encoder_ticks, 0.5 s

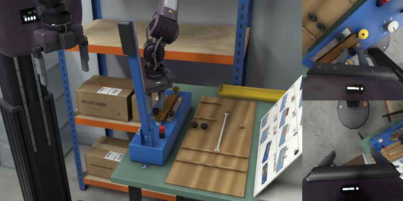R joints 151 12 -119 139 -37 31 -145, 268 -32 325, 0 0 -100, 0 100 0, 110. L joints 68 81 -107 131 -60 -27 -61, 260 292 88, 0 0 -100, -24 -97 0, 33. Torso joints 834. Base. Camera 1037 -448 676, -65 60 -46, 69 72 -3
3768,2188,690,3624,1631,2399,401,110,2817,2970,832,3533,1362,1740,1353,33,834,0,0,2048

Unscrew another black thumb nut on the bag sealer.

3768,2188,690,3624,1631,2399,402,110,2859,2967,790,3533,1364,1746,589,33,834,0,0,2048
